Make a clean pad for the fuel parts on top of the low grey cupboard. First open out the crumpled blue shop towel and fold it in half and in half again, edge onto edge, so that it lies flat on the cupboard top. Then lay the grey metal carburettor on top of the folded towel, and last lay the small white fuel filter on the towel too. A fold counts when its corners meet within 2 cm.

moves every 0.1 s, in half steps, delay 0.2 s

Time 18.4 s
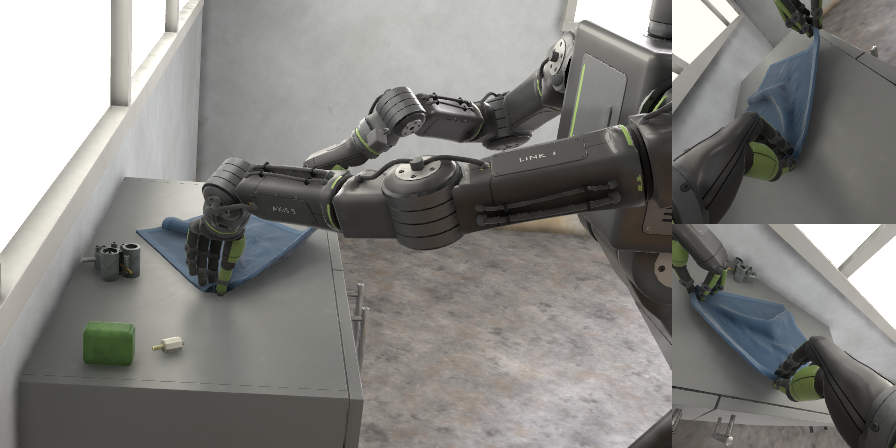C521 R506631610493600502402493521000t516539625i521554627m506553625r487547621l473549609e589596656 L472645563492600505517507402003t514467626i522449626m503450627r487452622l472447609e535582490

L503498495t506458479i497524489m501513493
L502482496
L498456499m501513493
L497436501t505459479
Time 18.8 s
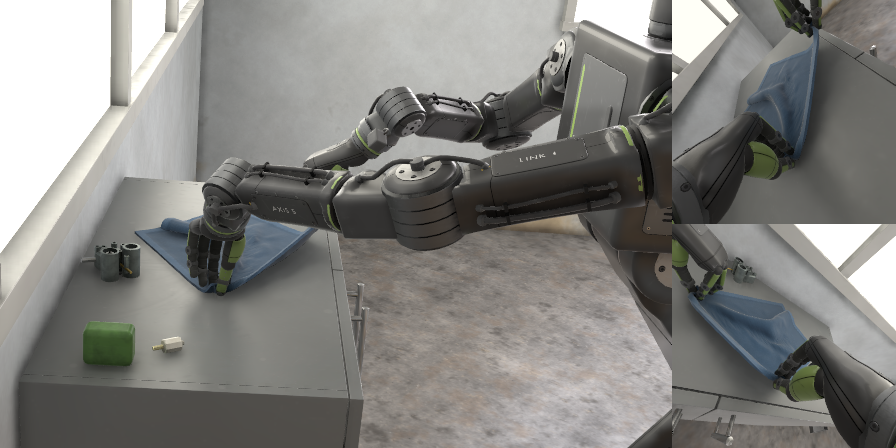C521 R506631610493600502402493521000t516539625i521554627m506553625r487547621l473549609e589596656 L472645562492600505517506402000t515464626i522450625m506450626r487453621l473451609e534582489

L498436504
L496446503
L498466499
hold
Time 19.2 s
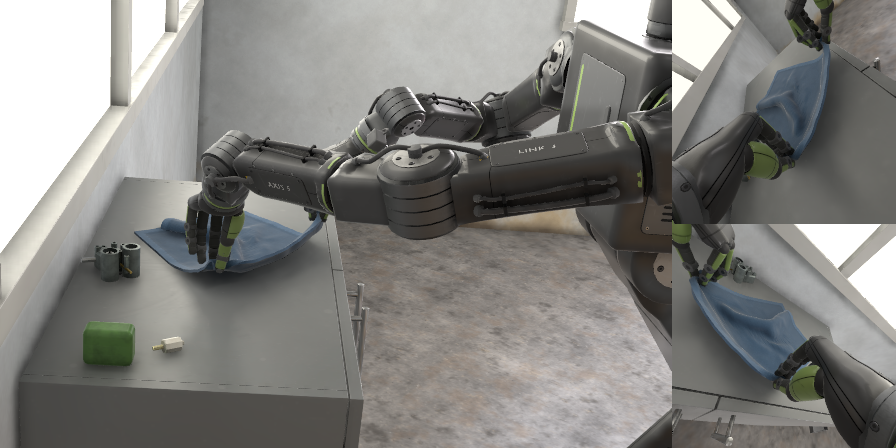C521 R506631610493600502402493521000t516539625i521554627m506553625r487547621l473549609e590596656 L471634563492600505517506402000t514464626i522450626m505450626r487453621l473451609e533577487

hold
L503498499
hold
R499490497 L502492496502498501500
R488468496501494503500 L498466492503492499500
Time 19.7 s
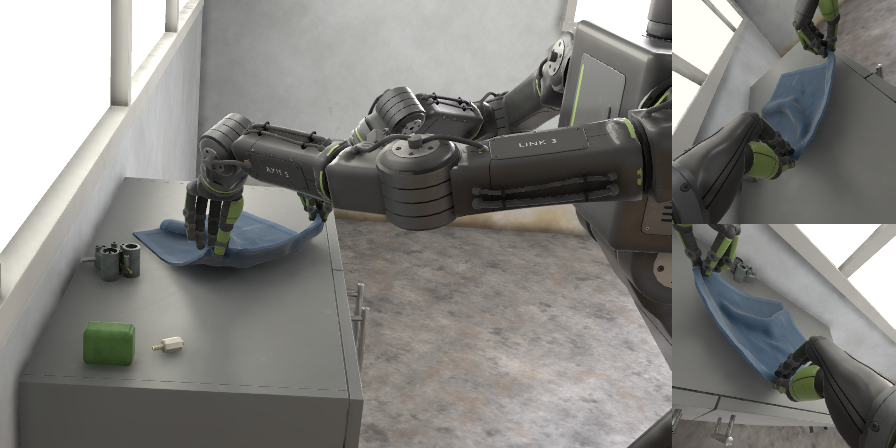C521 R506631610493600502402493521000t516539625i521554627m506553625r487547621l473549609e590596656 L471630563492600505517506402000t514464626i522450626m505450626r487453621l473451609e532575487

R477440497500488504500 L493438487504484500500e488466471
R468418496500482504500 L491416484504478500500e489452462
R462408495502480505500 L490408481505474498500e490446463
R459404496502480505500 L489402483507474499500
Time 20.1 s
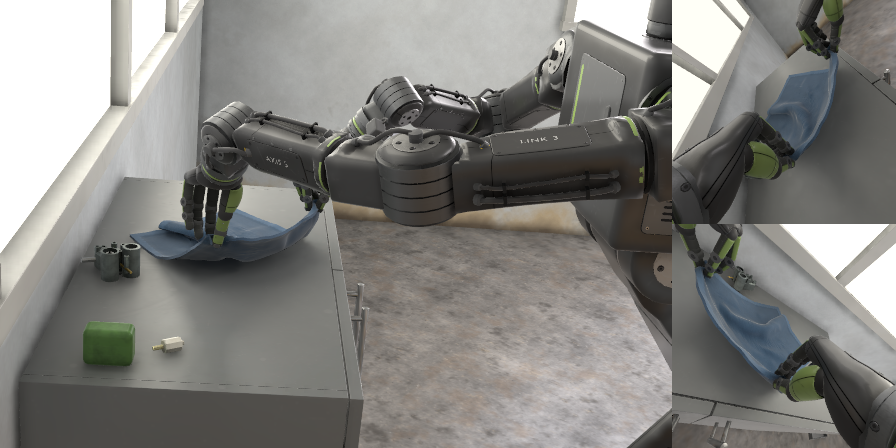C521 R503625610491600501402491517000t516539625i521554627m506553625r487547621l473549609e587595656 L470624562492599506523508403000t514464626i522450626m505450627r487453621l473451609e531572483

R460404494500480504500 L489400483506474501500
R459404496499480506500 L490402481506472501500
R455406494501480507500 L488404480506472501500t506459479
R448412495501478507500 L484410475506470501500
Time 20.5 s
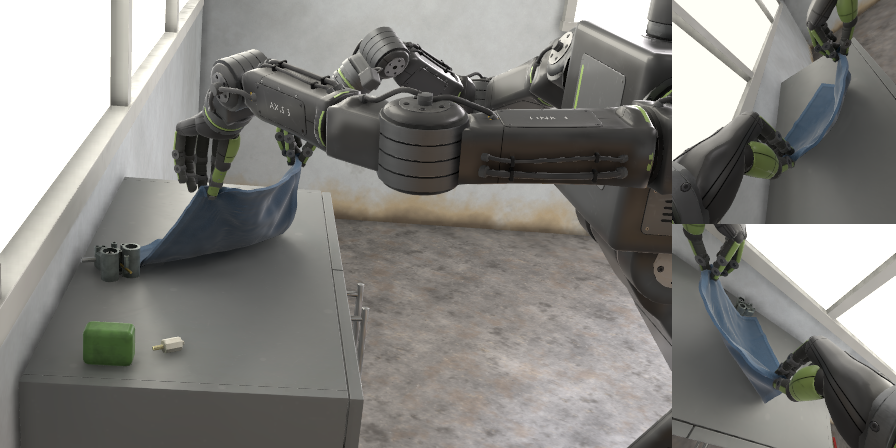C521 R494604609488599500401488502000t517539625i521555627m506553625r487547621l473549609e577589656 L466604558490599509542512410000t514464625i522450626m505450627r487453621l473451609e530560475

R440418493498476508500 L482416474508468502500e503448486
R431428493498474508500 L479424471508466502500e505452487
R425436492498474508500 L479434468507466504500e507456488
R422444493498474508500 L478444465507466504500
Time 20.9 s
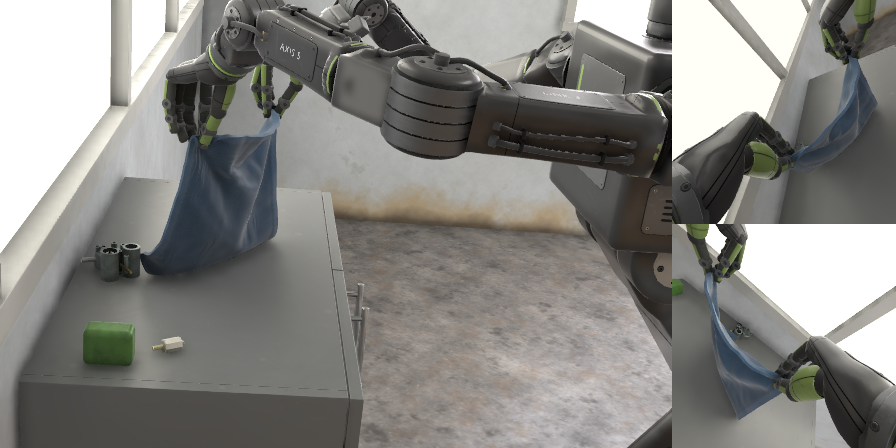C521 R482585608483599497403483485000t517539625i521555627m506553625r487547621l473549609e564584652 L463584554487599511561517422000t513464625i522450626m505450627r487453621l473451609e530549470

R421448494498474508500 L477448467507464504500
R422456493498474508500 L479454468507464504500
R433474494498478508500 L485472469506468506500
R475524496500486504500i498474488 L508522477503480504500
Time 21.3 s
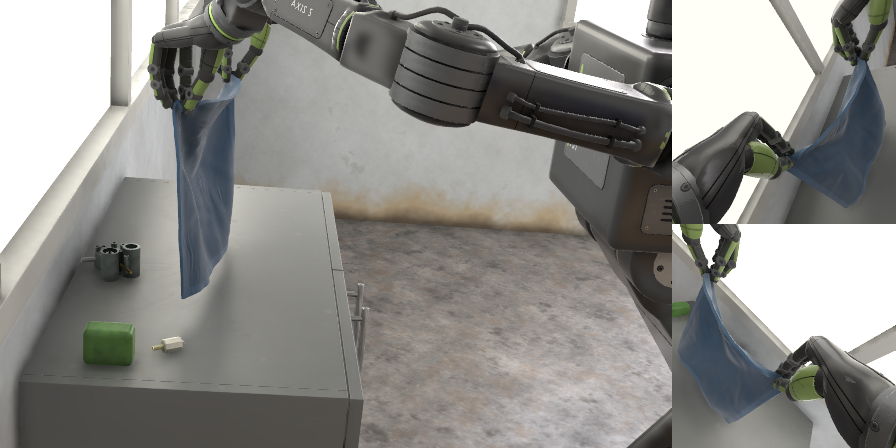C521 R462572606479597491409477464000t518539625i521555627m506552625r487547621l473549609e547577641 L456571546481597512580523445000t513464625i522450625m505449627r487453621l473451609e532539467

R520568497 L535566489500492500500e501518473
R559576500503500499500 L561578496497498496500
R580566499502500496500 L577566500497498496500
R585562498502500496500 L584564500498500495500
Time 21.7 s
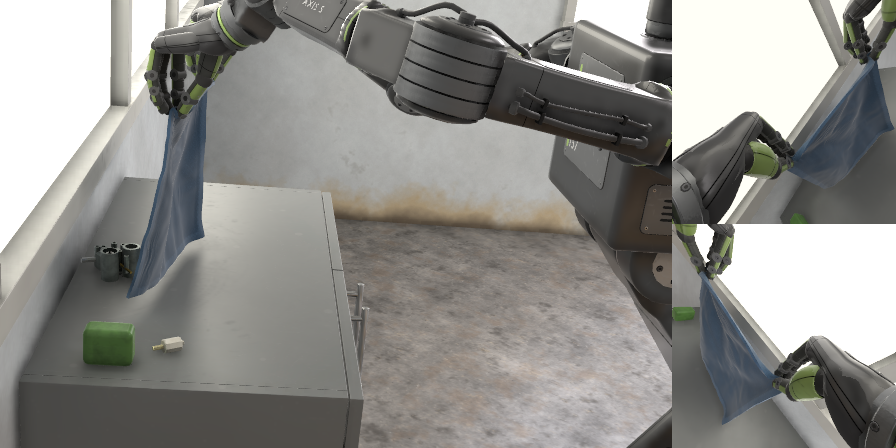C521 R458577605478597489413475456000t518539625i522555627m506552625r487547621l473549609e548580640 L457576543478597511586525456000t513464625i522450625m505449627r487453621l473451609e533539462

R582566496502500496500 L581566498498500495500
R577570496503500495500 L574570497497500494500e502524483
R572572497502500492500 L572574497497500494500e500524491
R571572499502500492500 L570574497497500494500
